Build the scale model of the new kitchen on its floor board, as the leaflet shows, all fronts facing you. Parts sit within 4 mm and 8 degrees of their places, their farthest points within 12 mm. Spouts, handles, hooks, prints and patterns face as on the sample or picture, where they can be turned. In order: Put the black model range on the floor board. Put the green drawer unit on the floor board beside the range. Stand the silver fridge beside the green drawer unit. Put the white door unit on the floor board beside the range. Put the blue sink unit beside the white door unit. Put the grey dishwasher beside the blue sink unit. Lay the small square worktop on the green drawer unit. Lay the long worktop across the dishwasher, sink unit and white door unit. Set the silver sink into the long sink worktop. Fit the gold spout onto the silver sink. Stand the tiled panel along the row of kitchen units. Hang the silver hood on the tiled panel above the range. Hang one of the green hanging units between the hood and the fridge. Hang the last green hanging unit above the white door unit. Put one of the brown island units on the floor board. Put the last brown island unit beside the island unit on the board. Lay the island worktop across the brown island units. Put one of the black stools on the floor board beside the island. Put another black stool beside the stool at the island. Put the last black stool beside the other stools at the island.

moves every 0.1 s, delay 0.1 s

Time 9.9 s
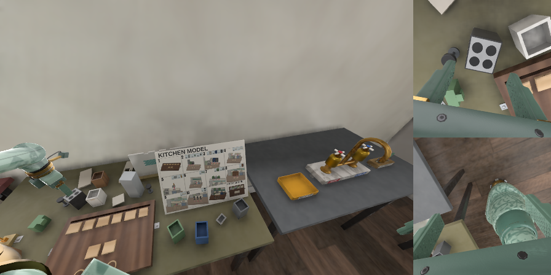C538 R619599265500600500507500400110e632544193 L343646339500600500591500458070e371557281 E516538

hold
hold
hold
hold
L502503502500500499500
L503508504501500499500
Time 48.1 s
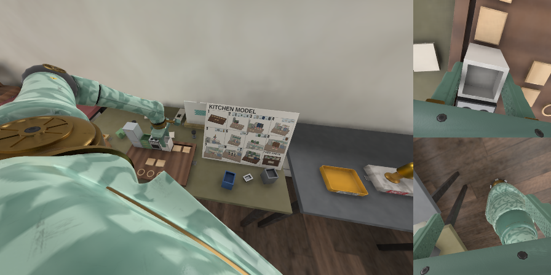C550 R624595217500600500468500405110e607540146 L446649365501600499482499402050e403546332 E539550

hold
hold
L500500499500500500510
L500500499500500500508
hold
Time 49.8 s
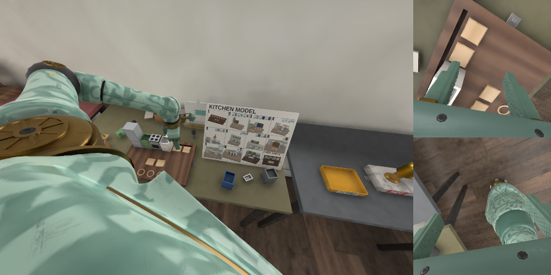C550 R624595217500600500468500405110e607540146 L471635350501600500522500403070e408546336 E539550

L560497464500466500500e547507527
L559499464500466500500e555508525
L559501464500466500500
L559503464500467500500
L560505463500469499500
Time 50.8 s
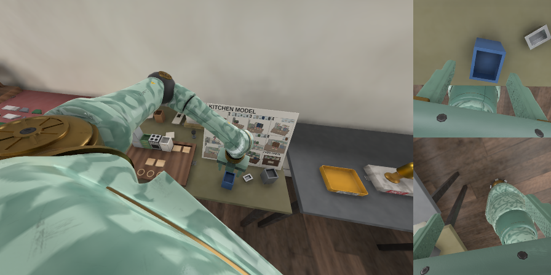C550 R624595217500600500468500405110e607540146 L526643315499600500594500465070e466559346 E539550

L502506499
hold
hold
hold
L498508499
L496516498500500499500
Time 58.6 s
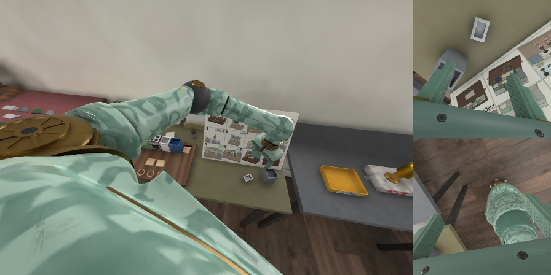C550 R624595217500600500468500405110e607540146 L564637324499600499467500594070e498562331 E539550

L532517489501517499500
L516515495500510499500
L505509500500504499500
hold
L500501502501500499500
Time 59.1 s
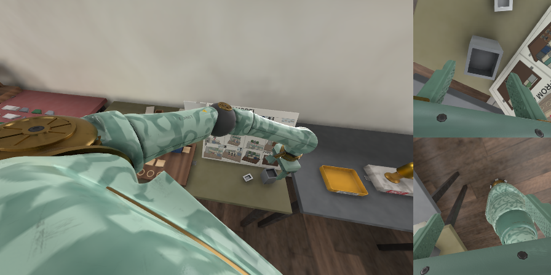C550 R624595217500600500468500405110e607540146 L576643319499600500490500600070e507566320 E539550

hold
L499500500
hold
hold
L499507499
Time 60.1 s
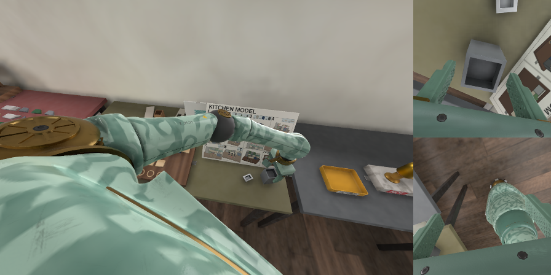C550 R624595217500600500468500405110e607540146 L575653319501600499490501600070e507572316 E539550

L500506500
L500502500
hold
L500500500
L499493500500499500500
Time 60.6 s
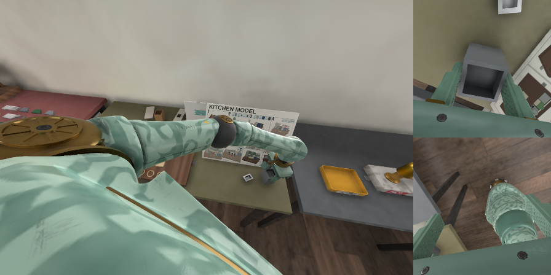C550 R624595217500600500468500405110e607540146 L575655319501600499490501600050e508573315 E539550

L497484500500497500500
L487475499500490500500
L473471498500482500500e472480538
L455474497500473500500e461477544
L443479497500465500500
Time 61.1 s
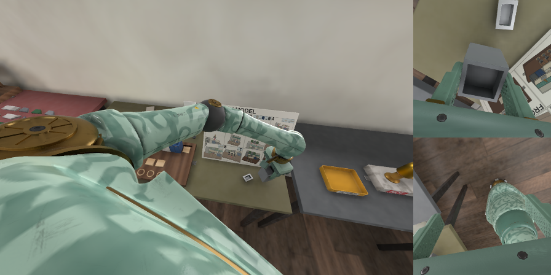C550 R624595217500600500468500405110e607540146 L564644318502600500466500594050e496565331 E539550

L438485497499459501500
L439488499499456501500
L441492502500455501500
L443494506500455501500
L445495510500455501500
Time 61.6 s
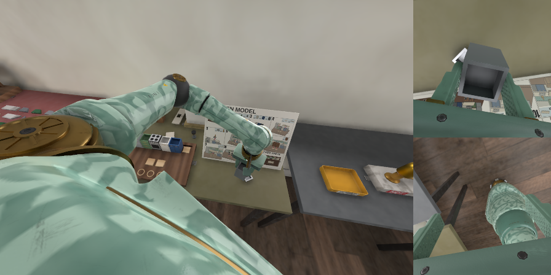C550 R624595217500600500468500405110e607540146 L533638319501600501409501542050e470557346 E539550

L448496513500455501500
L449497516500454500500
L451497520500454500500
L451497525500455501500
L452497529500456501500
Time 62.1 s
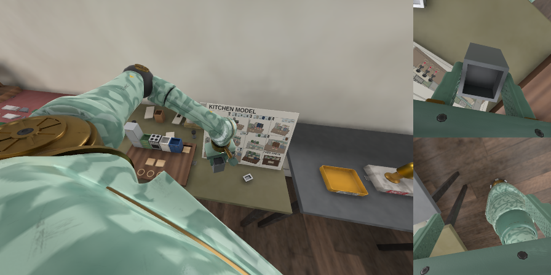C550 R624595217500600500468500405110e607540146 L507636329500600501407501462050e443552348 E539550

L453497533500456500500
L454497537500456500500
L453497542500458500500
L455497543500462500500
L461498540500470500500
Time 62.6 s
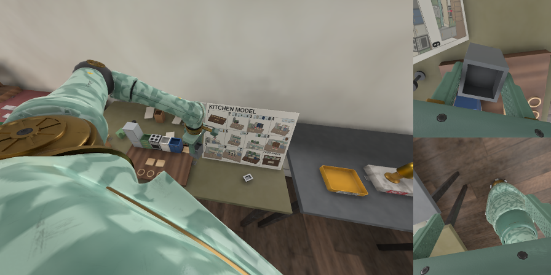C550 R624595217500600500468500405110e607540146 L483635350501600500461500408050e419548342 E539550

L469501533501478501500
L481511520501488501500e496499498
L490521510500495500500e504503502
L497523504500499500500
L499519501
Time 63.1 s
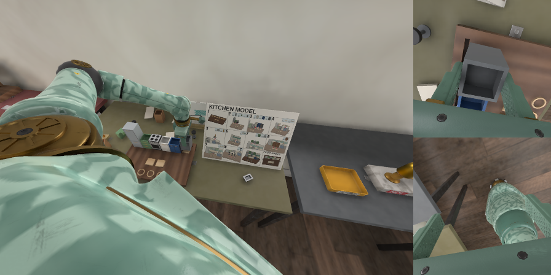C550 R624595217500600500468500405110e607540146 L474643360500600500482500402050e416548340 E539550

L500511499
hold
hold
hold
L498500500
L497501500500500499500
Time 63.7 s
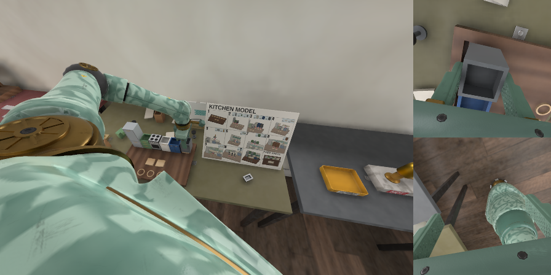C550 R624595217500600500468500405110e607540146 L474645360500600500482500402050e417549341 E539550

L496502499
L497502499500500499500
L498502500
L500502501
L500503500
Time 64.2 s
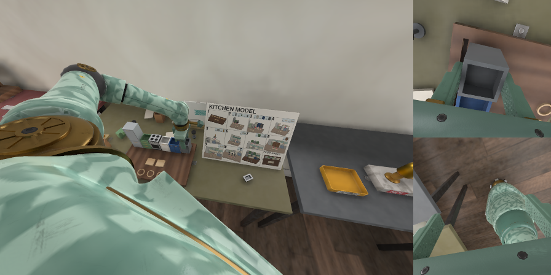C550 R624595217500600500468500405110e607540146 L473646360501600500482500402050e416550340 E539550

L500505500
L500506500
L500506499
hold
hold
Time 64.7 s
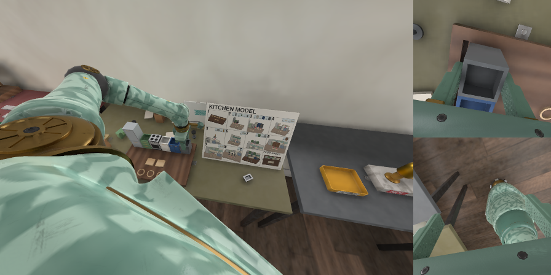C550 R624595217500600500468500405110e607540146 L473649360501600500482500402050e417551340 E539550

L500500499
hold
L500500499500500500510
L500500499500500500508
hold
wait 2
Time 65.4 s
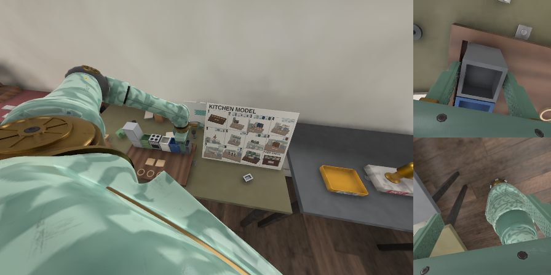C550 R624595217500600500468500405110e607540146 L473649360501600500482500402058e417551340 E539550

hold
L500498500
L500491500
L499483501500498500500
L493476507500489500500
L486474514500479500514
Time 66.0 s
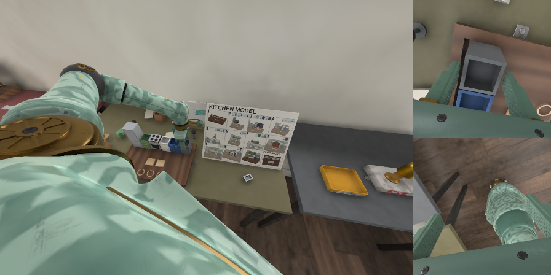C550 R624595217500600500468500405110e607540146 L472643361501600500489500401058e414548339 E539550

L478478522500469500500
L472485529500462500500
L469493531500458500500
L470498530500456501500
L471503529500455501500
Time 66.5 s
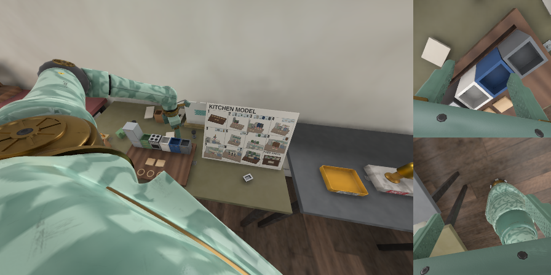C550 R624595217500600500468500405110e607540146 L457636377501600500562500421072e409545336 E539550

L472507528501455501500
L473515526501456500500e509503506
L476524524501457500500
L482533519501459500500
L487539512500463501500
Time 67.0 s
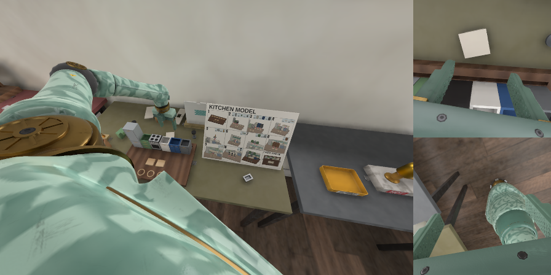C550 R624595217500600500468500405110e607540146 L445649390500600500599500489072e415549339 E539550

L493534506501474500500
L497524502501485500500
L499512500501493500500
hold
hold
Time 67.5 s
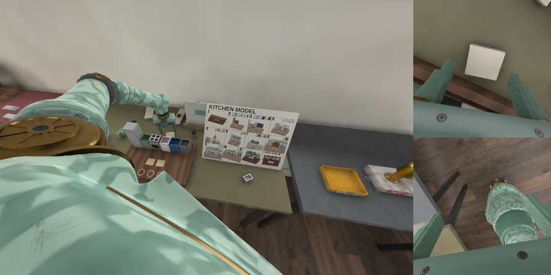C550 R624595217500600500468500405110e607540146 L444658391500600500599500511072e421556341 E539550

hold
L501505501
L502511501499500500500
L502516501
L500517501
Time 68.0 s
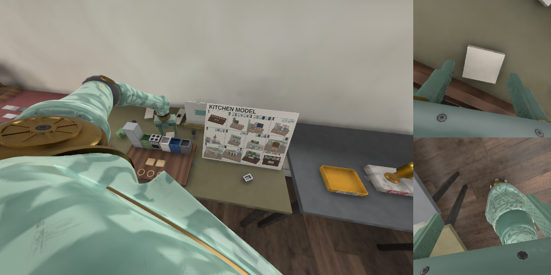C550 R624595217500600500468500405110e607540146 L444663392500600499599500510072e424559341 E539550

L500513500
L500509500500500500474
hold
L500501500
hold
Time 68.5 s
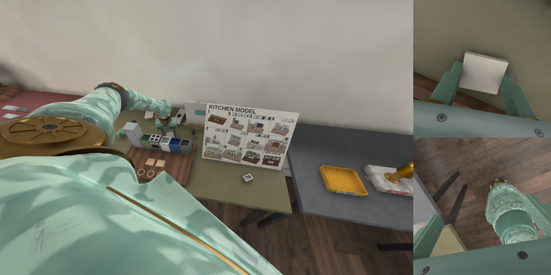C550 R624595217500600500468500405110e607540146 L444666392500600499599500510051e427563341 E539550

L500498500
L500491500500502500500
L500481499500505500500
L500464497500517500500e478472498
L499450495499530500500e471466494
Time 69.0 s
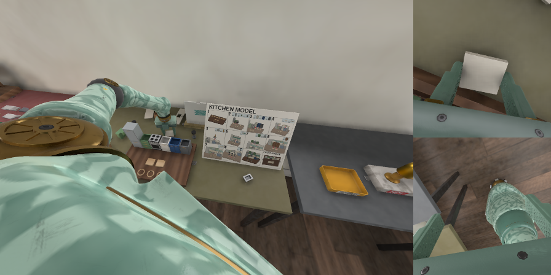C550 R624595217500600500468500405110e607540146 L444655391500600500600500493051e421556341 E539550

L499445491499539500500
L499448487499544500500
L499454481499546500500
L497459476498547500500
L492468470498546500500
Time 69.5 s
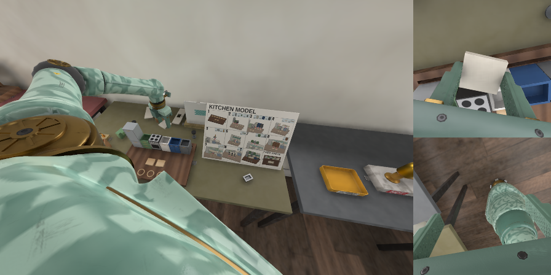C550 R624595217500600500468500405110e607540146 L443632383500600500570500428051e404544332 E539550

L486477466499545500500
L474487468499544500500
L463496475499542500500
L456502484499537500500e479496473
Re500501500 L457507492499529500500e485500479
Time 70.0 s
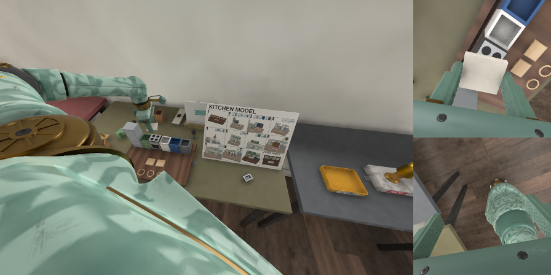C550 R624595217500600500468500405110e607540146 L426626370500600500495500400051e389539317 E539550

L470517498499518500500
L485525500500509500500
L495526500500504501500
L499521500
L500512500
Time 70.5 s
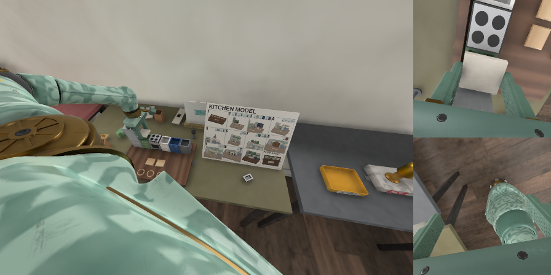C550 R624595217500600500468500405110e607540146 L420638369499600499482499402051e390541318 E539550

hold
hold
hold
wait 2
L499501501501500499500
L497503502
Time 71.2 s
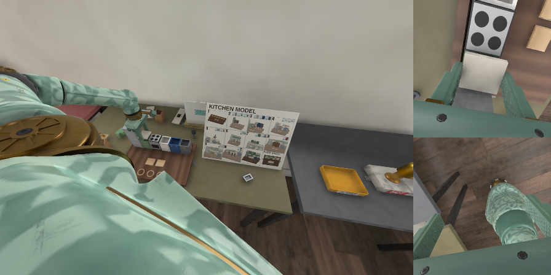C550 R624595217500600500468500405110e607540146 L420638370500600500482500402051e390541319 E539550

L497504502501499499500
L498504502
L498504501501500500500
L499504500
L500505500
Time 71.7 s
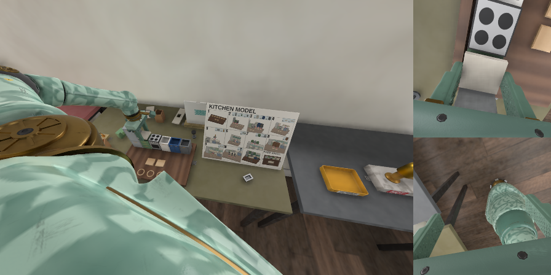C550 R624595217500600500468500405110e607540146 L419640371501600502483502402051e391541319 E539550

L500506500
L500506500
L500506500
hold
L500501499
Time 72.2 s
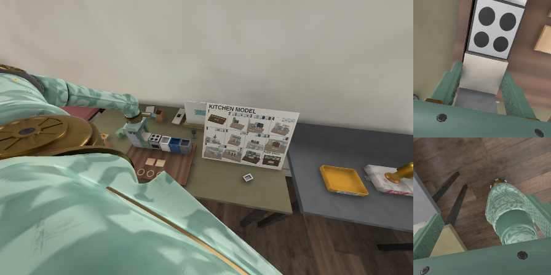C550 R624595217500600500468500405110e607540146 L419644371501600502483502402051e392542321 E539550

hold
hold
L500500500500500500510
L500500500500500500509
hold
